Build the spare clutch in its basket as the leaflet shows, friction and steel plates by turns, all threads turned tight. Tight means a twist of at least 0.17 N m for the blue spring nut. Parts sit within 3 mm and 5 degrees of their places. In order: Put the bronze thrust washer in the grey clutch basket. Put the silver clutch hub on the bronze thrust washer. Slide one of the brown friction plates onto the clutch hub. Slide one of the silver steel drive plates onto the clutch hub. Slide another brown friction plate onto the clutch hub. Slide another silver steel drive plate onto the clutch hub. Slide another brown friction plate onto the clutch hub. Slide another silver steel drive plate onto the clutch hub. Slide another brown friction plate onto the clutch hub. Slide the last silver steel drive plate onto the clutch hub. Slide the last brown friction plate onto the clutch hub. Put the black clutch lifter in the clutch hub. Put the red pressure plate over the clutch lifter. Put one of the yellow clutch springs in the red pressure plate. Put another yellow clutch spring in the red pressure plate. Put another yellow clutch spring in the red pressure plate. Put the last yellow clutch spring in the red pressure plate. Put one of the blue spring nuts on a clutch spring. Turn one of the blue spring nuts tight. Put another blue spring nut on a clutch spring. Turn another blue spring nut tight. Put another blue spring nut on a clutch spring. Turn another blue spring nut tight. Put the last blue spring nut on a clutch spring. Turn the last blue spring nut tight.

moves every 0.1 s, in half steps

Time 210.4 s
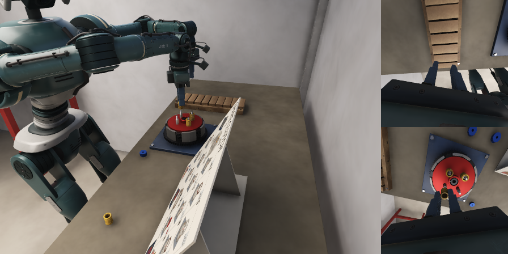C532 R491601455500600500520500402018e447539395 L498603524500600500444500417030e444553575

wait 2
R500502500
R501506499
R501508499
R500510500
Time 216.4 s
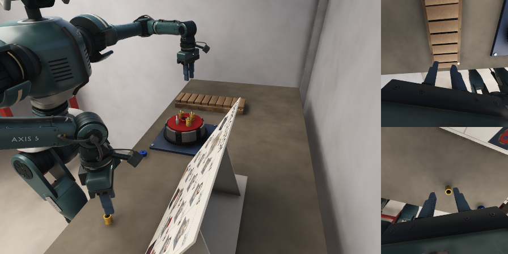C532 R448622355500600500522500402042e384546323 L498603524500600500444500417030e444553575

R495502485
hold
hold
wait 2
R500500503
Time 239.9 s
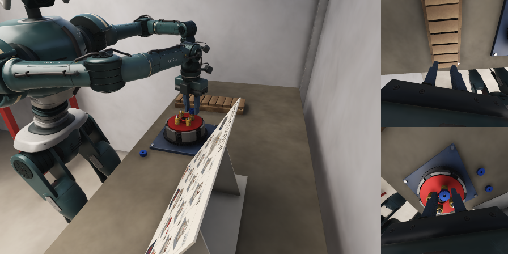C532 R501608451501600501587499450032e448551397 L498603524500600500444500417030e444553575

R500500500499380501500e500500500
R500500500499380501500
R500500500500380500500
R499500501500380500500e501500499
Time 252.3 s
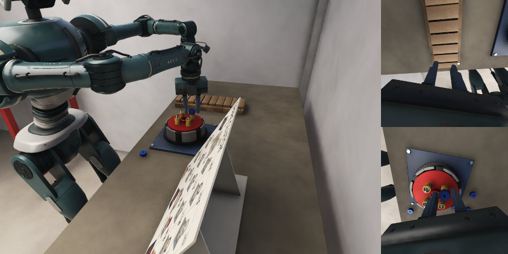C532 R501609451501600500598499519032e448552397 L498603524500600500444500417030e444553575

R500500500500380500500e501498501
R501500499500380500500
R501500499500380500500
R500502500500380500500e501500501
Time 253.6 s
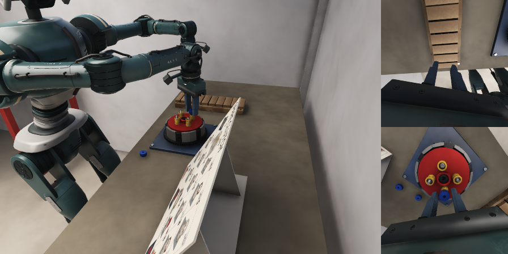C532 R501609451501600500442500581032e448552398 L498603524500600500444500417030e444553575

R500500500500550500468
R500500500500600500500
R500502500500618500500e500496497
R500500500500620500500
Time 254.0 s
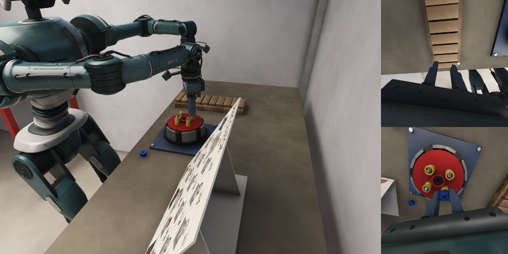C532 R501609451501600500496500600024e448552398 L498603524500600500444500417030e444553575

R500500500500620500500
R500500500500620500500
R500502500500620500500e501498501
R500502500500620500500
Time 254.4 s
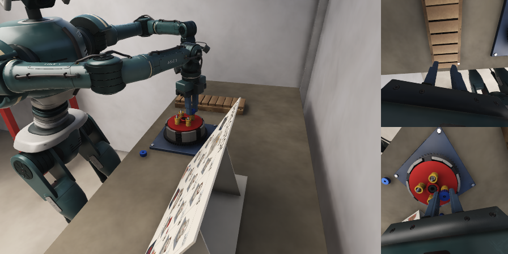C532 R501609451501600501575499566023e448552398 L498603524500600500444500417030e444553575

R500502497500620500500
R500502497499620499500e501498499
R499502499499620499500
R499500499500622500500e501498499
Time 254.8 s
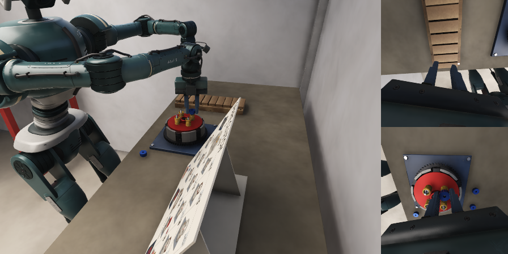C532 R501609451501600500599499483023e448552398 L498604524500600500444500417030e444553575

R499502499500622500500
R499502499500620500500e500496500 Le499500501
R499502499500620500500
R499502499500620500500
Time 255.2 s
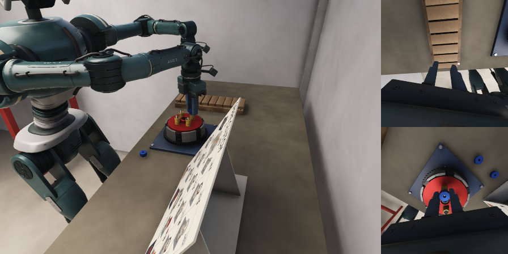C532 R501609451501600501548500412023e448551398 L498604524500600500444500417030e444553575

R497502500500620500500e501498499
R497500500500620500500
R497502500500620500500
R497502500500620500500e499496501 Le501500501
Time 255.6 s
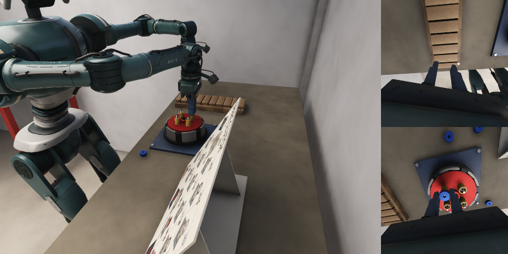C532 R501609451501600501462501407023e448551398 L498604524500600500444500417030e444552575

R497502500500620500500e501494499 Le500508500
R497502500500620500500
R497502500500620500500
R499500501500620500500e500492503
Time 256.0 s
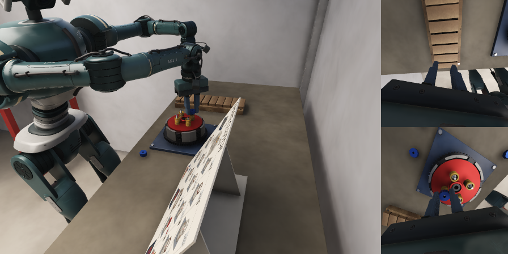C532 R501609451501600500404501471023e448551397 L498604524500600500444500417030e444553575

R499500501500620500500
R499502501500612500500
R499500501500570500500
R499500501500526500500
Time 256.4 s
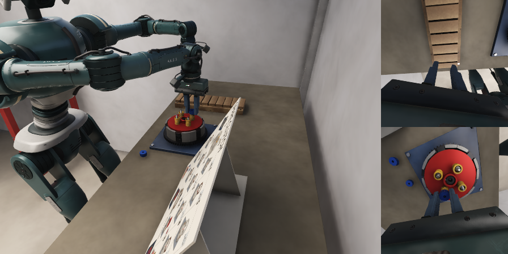C532 R501609451501600500410501544023e448550398 L498604524500600500444500417030e444553575

hold
hold
R499500501500450500510
R499500501500400500509e500502500
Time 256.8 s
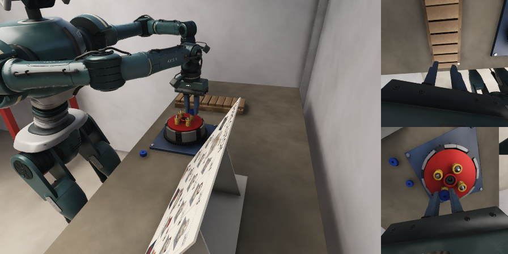C532 R501609451501600500406501533025e448550398 L498604524500600500444500417030e444553575

R500500500500380500500
R501500499500380500500e500498500
R501500499500380500500
R500500500500380500500
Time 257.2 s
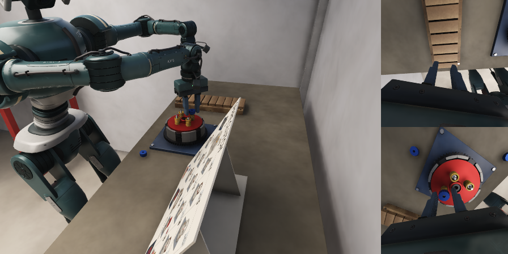C532 R501609451501600500415501447032e448551397 L498603524500600500444500417030e444553575

R500500500499380501500e499504501
R500500500500380500500
R500500500500380500500e500500500
R500500500500380500500
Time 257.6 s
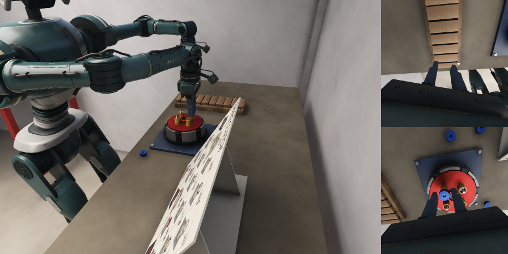C532 R501609451501600500487501401032e448551397 L498603524500600500444500417030e444553575

R500500500500380500500
R500502500499380501500e500500500
R500500500499380501500
R500498500500380500500
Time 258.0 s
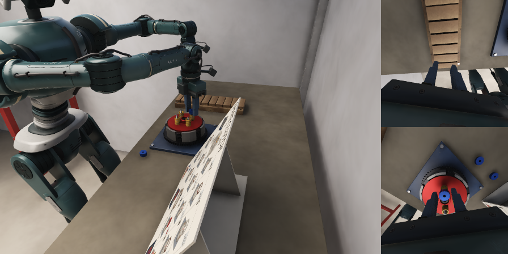C532 R501609451501600500569500428032e448552398 L498603524500600500444500417030e444553575

R500500500500380500500e501500499
R501500499500380500500
R500500500500380500500
R500502500500380500500e500498503 Le500502500
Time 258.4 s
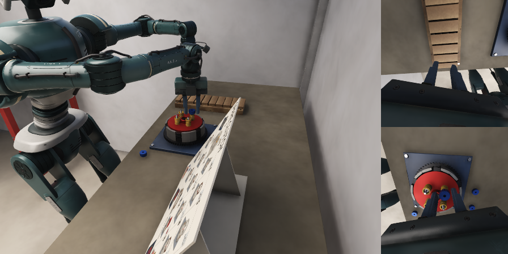C532 R501609451501600501600499509032e448552397 L498604524500600500444500417030e444553575

R500500500500380500500
R500498500500380500500
R500500500500380500500
R500502500500380500500e501498501
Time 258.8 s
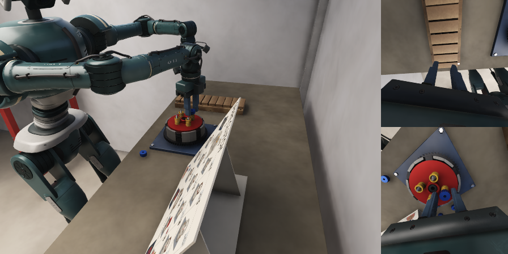C532 R501609451501600501556499583032e448553397 L498603524500600500444500417030e444553575

R500500500500380500500
R500498500500380500500
R500500500500380500500
R500502500500388500500e501496501
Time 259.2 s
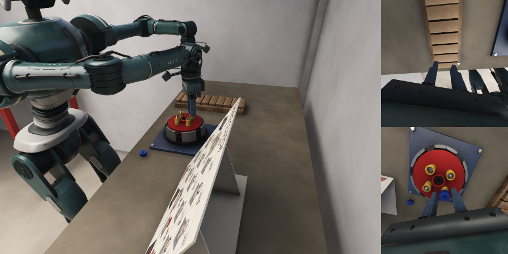C532 R501609451501600500471500596032e448553397 L498604524500600500444500417030e444553575

R500500500500430500500
R500498500500474500500
R500500500
hold
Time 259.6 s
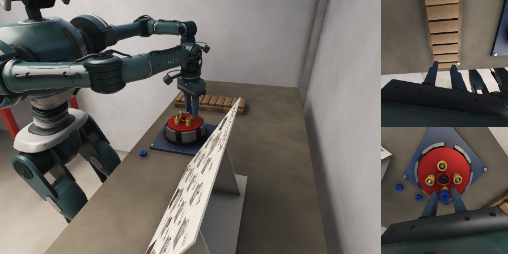C532 R501609451501600500442500582032e448552397 L498604524500600500444500417030e444553575

R500500500500508500468
R500500500500546500500
R500500500500586500500
R500500500500606500500
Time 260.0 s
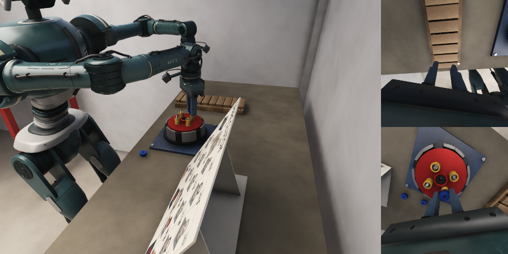C532 R501609451501600500471500596023e448552398 L498603524500600500444500417030e444553575

R500500500500610500500e501498501
R500500500500610500500
R500500500499610499500
R501500499499610499500e500496500
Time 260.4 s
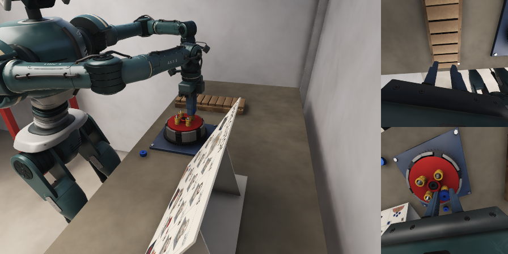C532 R501609451501600500550499587023e448553398 L498604524500600500444500417030e444553575

R501500499500610500500
R500500500500610500500
R499500499500610500500e500496500 Le500502500
R499500499500610500500
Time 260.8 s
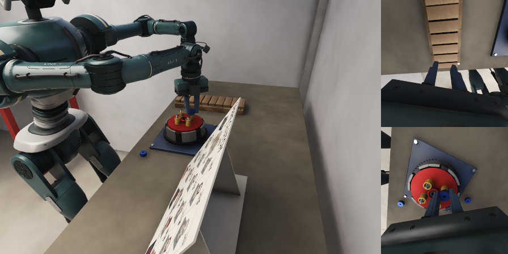C532 R501609451501600500597499523023e448552398 L498604524500600500444500417030e444553575

R499500499500612500500
R499500499500612500500e501500499
R499502499500610500500
R499500499500610500500e501498499
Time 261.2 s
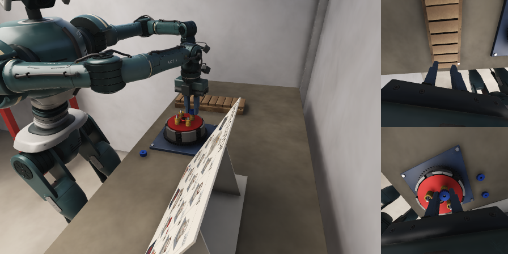C532 R501609451501600500583499445023e448552398 L498603524500600500444500417030e444553575

R500500500500612500500
R500500500500612500500e501496501
R500500500500606500500
R500500500500572500500
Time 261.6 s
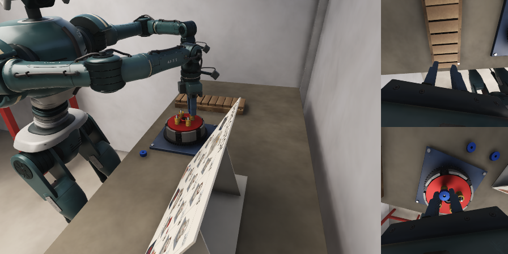C532 R501609451501600500519500402023e448551398 L498603524500600500444500417030e444553575

R500500500500536500500
R500500500500518500500
R500500500500514500500
R500500500500514500500
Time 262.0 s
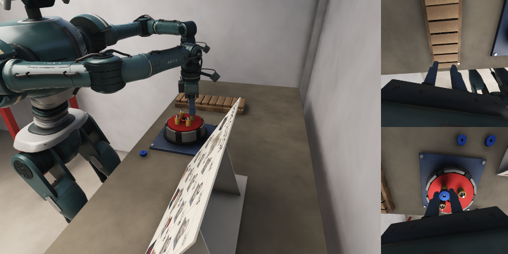C532 R501609451501600500500500400023e448552398 L498604524500600500444500417030e444553575

R500500500500514500500
R500500500500516500500
R500500500500516500500
R500500500500514500500
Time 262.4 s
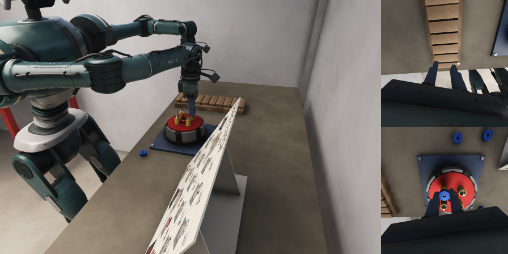C532 R501609451501600500491500400023e448552398 L498604524500600500444500417030e444553575

R500500500500514500500e500494497
R500500500500514500500
R500500500500516500500
R500500500500526500500
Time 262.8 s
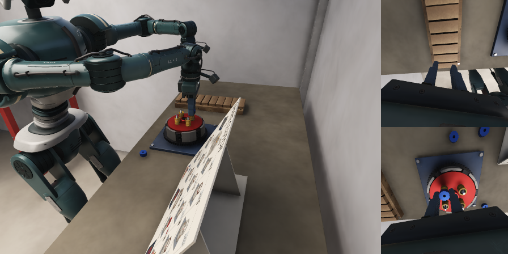C532 R501609451501600500481500402023e448551398 L498604524500600500444500417030e444553575

R500500500500536500500
R500500500500540500500
R500500500500540500500
R500500500500540500500
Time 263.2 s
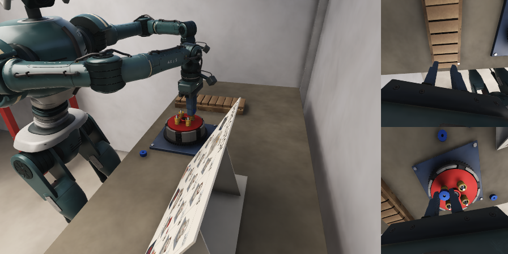C532 R501609451501600500457501410023e448552398 L498604524500600500444500417030e444553575

R500500500500486500500
hold
hold
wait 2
R500500500500498500523
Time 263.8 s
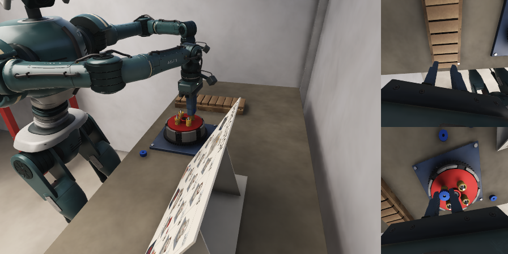C532 R501609451500600501461501408023e448552398 L498604524500600500444500417030e444553575

hold
hold
hold
hold
hold
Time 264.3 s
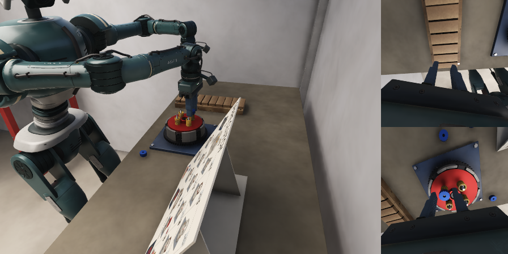C532 R501609451500600500462501408041e448552398 L498604524500600500444500417030e444553575

hold
hold
R499496499
R499488499500498500500
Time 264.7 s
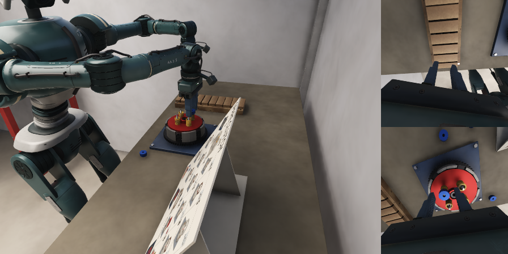C532 R501609451500600500462501407046e448552398 L498604524500600500444500417030e444553575

R494480495500492500500
R482476487500482500500
R467482476500466500500
R450492466500450500500e493488435
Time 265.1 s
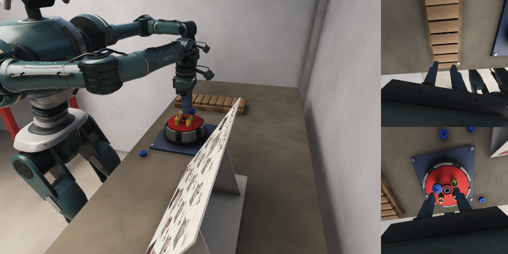C532 R496605447501600500481501402046e448550391 L498604524500600500444500417030e444553575

R439502460500440500500e487490424
R433508454500434503500
R433516454500432503500
R435524456499430501500
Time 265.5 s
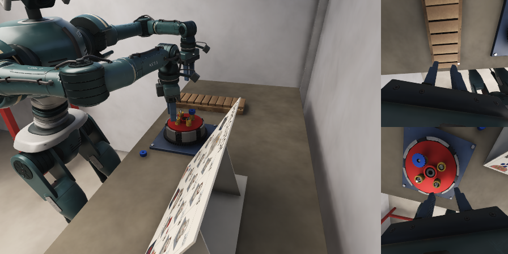C532 R482607438501600501529500404046e444549375 L498603524500600500444500417030e444553575

R438534458499430501500
R441540458500432503500
R442544460500432503500e473518446
R442548462500432500500e473516452
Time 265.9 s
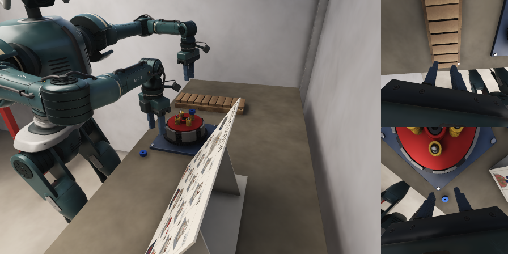C532 R469615429500600500573500432046e439553362 L498603524500600500444500417030e444553575

R445546465500434500500e475512459
R451542468500440503500
R463530472499452501500
R473522482500468500500
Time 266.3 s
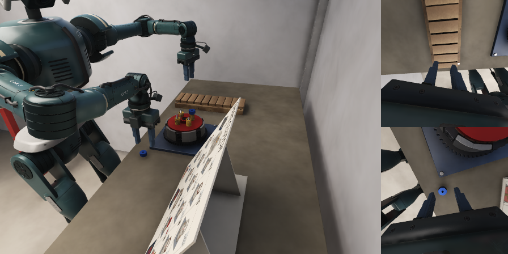C532 R459624423500600500594500466046e434556354 L498603524500600500444500417030e444553575

R485514490500482500500
hold
hold
R500500500500500500500
hold
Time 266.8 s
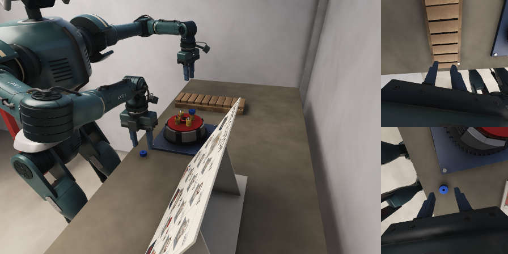C532 R458625422500600500596500471046e432557353 L498604524500600500444500417030e444553575

R500504500
R499514501
R497524500
R497534500
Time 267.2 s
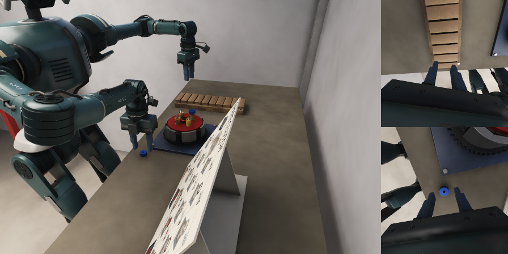C532 R458629422500600500596500471046e432559353 L498604524500600500444500417030e444553575

R499534501
R499526501
R500514500500502500500
R500506500
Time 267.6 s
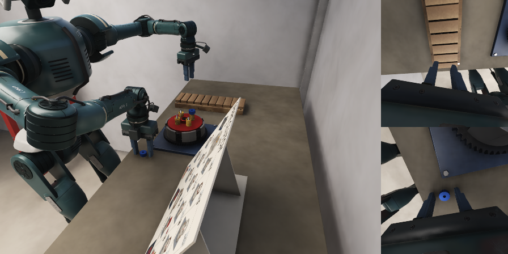C532 R458633422500600500595500470046e432562354 L498604524500600500444500417030e444553575

hold
hold
R500500500500500500460
R500500500500500500460
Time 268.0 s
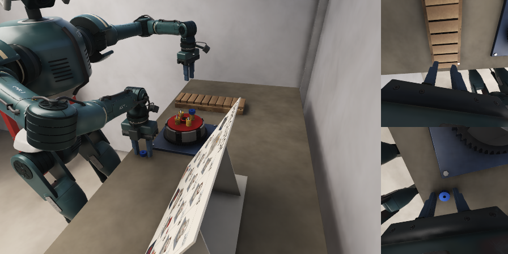C532 R458634422500600500595500470035e432562354 L498604524500600500444500417030e444553575

R500500500500500500460
hold
hold
hold
R500498500
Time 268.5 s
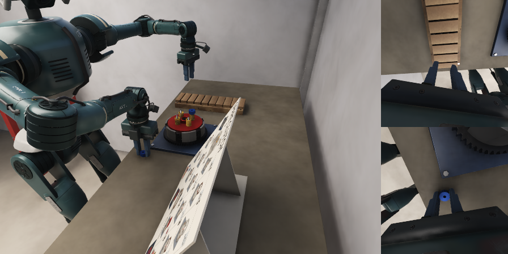C532 R458634422500600500595500470023e432562354 L498604524500600500444500417030e444553575

R500492500
R500482500500498500500
R504470501500490500500
R509462505500480500500
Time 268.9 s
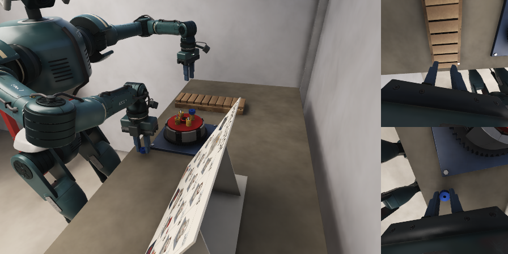C532 R458629422500600500597500475023e433560353 L498603524500600500444500417030e444553575

R515460510501464501500
R521466516501448501500
R525472520500436500500
R527474521500430500500e519480527
